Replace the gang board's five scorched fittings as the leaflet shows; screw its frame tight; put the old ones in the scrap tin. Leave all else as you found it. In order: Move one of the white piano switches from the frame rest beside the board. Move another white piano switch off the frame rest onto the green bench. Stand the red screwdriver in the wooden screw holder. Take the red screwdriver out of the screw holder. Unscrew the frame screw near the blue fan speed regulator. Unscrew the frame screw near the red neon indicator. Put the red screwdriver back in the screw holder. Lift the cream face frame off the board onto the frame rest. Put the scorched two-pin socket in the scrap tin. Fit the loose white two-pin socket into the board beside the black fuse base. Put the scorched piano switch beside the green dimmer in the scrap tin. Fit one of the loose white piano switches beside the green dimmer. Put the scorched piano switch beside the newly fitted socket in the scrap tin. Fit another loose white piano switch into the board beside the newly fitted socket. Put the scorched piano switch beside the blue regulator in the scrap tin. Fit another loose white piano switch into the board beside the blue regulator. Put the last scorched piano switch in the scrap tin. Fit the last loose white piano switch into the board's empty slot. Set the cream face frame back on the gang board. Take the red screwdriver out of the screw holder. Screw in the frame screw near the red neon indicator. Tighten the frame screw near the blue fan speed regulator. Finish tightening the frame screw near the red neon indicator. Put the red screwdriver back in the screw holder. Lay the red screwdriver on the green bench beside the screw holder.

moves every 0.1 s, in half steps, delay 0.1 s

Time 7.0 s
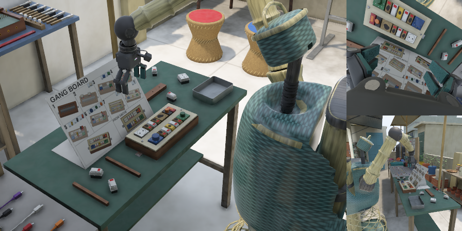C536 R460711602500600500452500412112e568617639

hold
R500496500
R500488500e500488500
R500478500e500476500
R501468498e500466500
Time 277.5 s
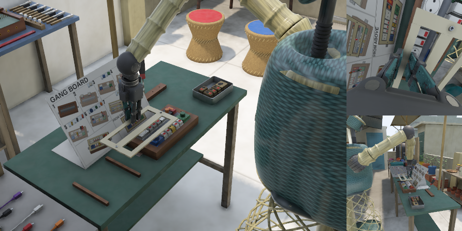C536 R461742597499600500580500440017e540611651

R550498567e554492548
R549500566e554494548
R543502560e549498542
R538506554e542500534
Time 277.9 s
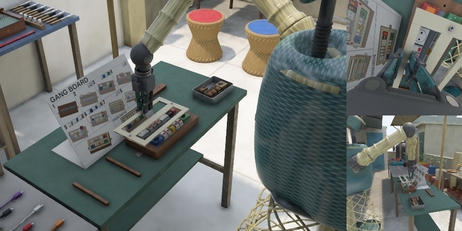C536 R472742611499600500580500440017e552609661

R530510541e532502525
R523512531e521506519
R513518519
R509524511
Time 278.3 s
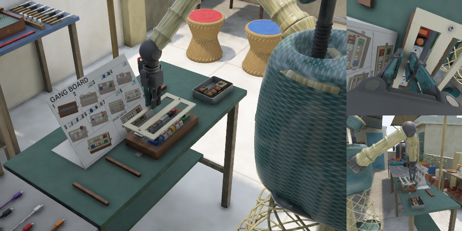C536 R479744621500600500580500440017e560610667

R505530506
R502528501
R500518497
hold
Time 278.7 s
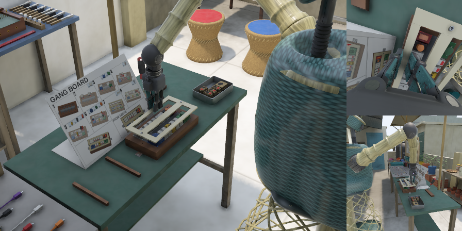C536 R480750623500600500580500440017e558612668

hold
hold
hold
R500506497
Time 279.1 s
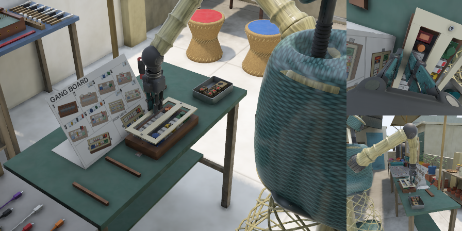C536 R480751623500600500580500440017e557612668

R502512494
R501514496501500498500
R500512497
R500508497
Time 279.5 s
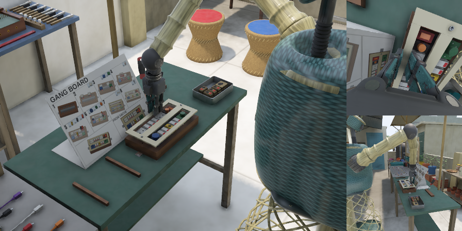C536 R480753622500600501580500440017e556613667

hold
hold
hold
R500500500e502504504
R500504500e499508504
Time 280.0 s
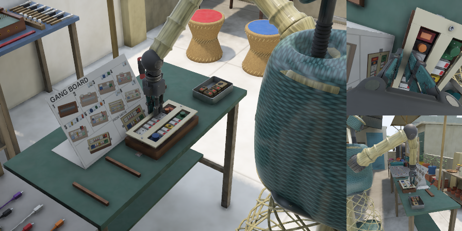C536 R480754622500600501580500440017e555613666

R500504500501498498500e496506499
R500504500e493502495
R500502497501500498500e495500497
R501502498e499502502
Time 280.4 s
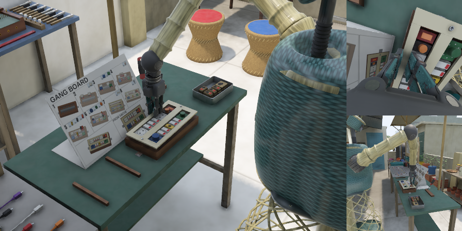C536 R480755622501600501581500441017e554614666

R501502498500500503500
R503502500500500507500
R501500498500498507500
R503500500504498505500
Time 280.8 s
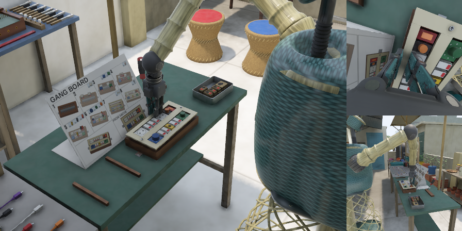C536 R480756622499600502580502440017e554613666

R500500500505500506500
R500500500505500506500
R500502500504498505500
R500502500
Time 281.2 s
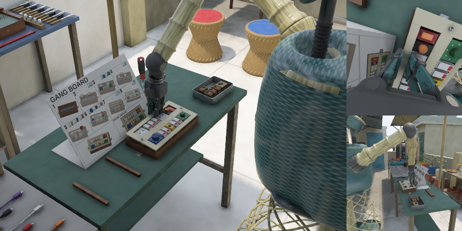C536 R481755622494600505580508440017e554610663

hold
hold
R500502500500500500510
hold
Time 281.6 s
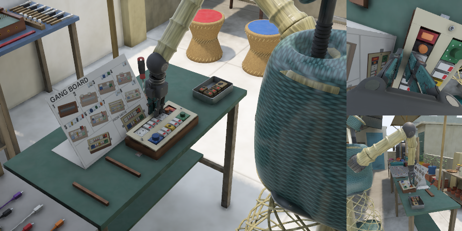C536 R481755622493600505580509441017e554610663

hold
hold
hold
hold
R501480506500498500500
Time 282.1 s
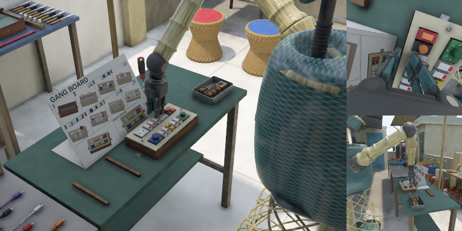C536 R481755622492600505580509441027e554609663

R502456514498496499531e538488522
R503438531494490498500e562496544
R503436551492486497500e576506559
R504436567490482498500
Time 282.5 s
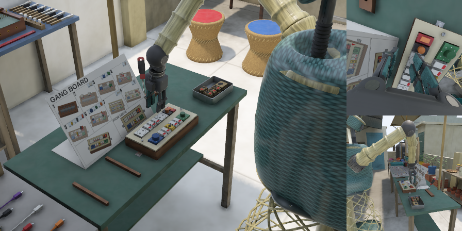C536 R481747625493600503582508444051e562608667

R504434571488478496500
R503432576486478495500
R503432576486478495500e577534554
R499438578487476498500
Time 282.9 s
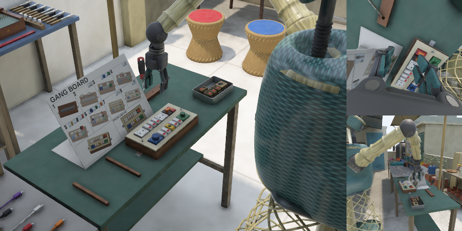C536 R482733641496600494590501456058e580612681

R494444581486474500500
R486448586484474498500
R478456587484474498500
R468468587483472500500e497550522
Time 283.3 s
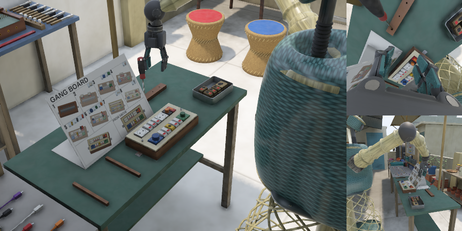C536 R481720659499598482597496474058e592620689

R458478588482472502500
R452490589482472505500
R447496582482472505500
R447504575482474505500
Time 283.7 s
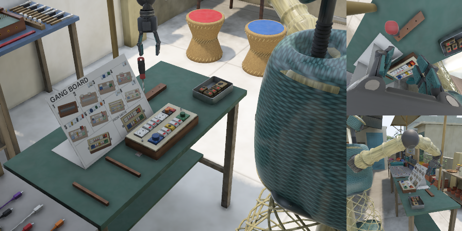C536 R473714678503595468600496496058e588630693

R452510564485478504500
R468522539490484503500
R482528512495492504500e476532500
R491518499e493520503
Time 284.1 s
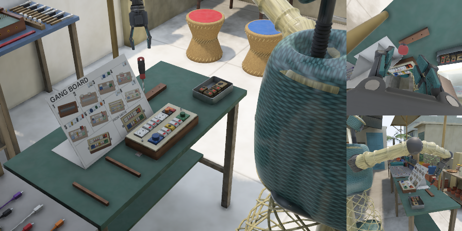C536 R464717692506590458599499513058e576640692

R498506496502498501500
R500500497
R500500497
R500504497
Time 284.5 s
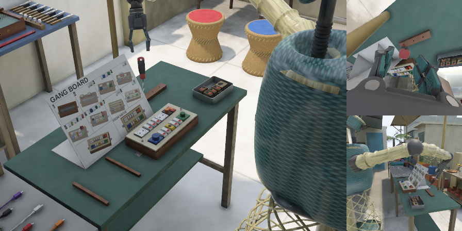C536 R463719692506590458599500515058e575643692

R502522487
R503544478
R504556471
R504556471
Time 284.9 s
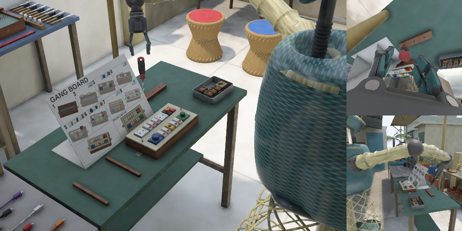C536 R463724690506590458599500515058e575644692

R504554473
R505546476500502500500
R502528484
hold
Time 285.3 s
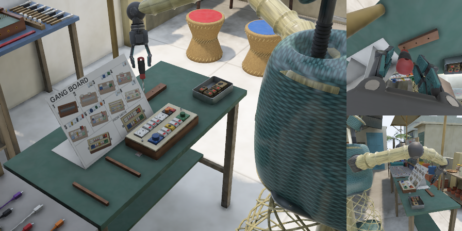C536 R464736684506590458599500514058e574647693

hold
R500498500500500500460
R500498500500500500460
R501500498500500500460
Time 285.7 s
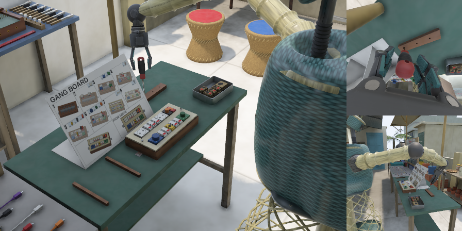C536 R464737684506590458599500514054e574648693

R500498497500500500467
hold
hold
hold
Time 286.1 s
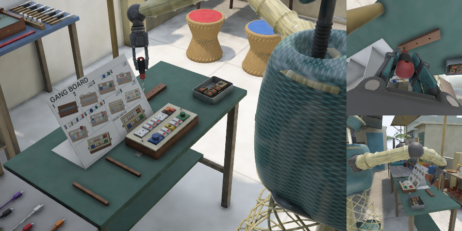C536 R464737684506590458599500514030e574648693

hold
R500480507e503500502
R498462516500498500500e504494501
R502452514502496504500e512482501
R509452501504490505500e520478502
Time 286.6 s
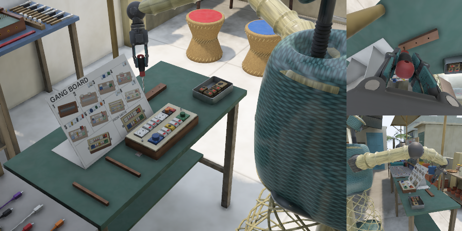C536 R464733685506590458599500514030e575647693

R522458483506482509500
R531466466506474512500
R537474455508470513500
R539478452508468513500
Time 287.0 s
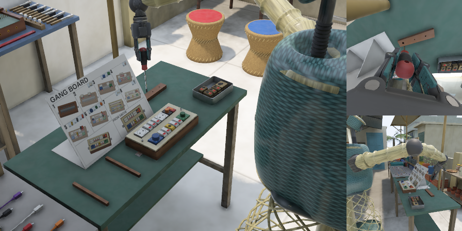C536 R468725683505592462596506527030e581642694

R537482450508468513500
R537484450509468511500
R539484449508468510500e537488507
R539484449508468510500e534492507
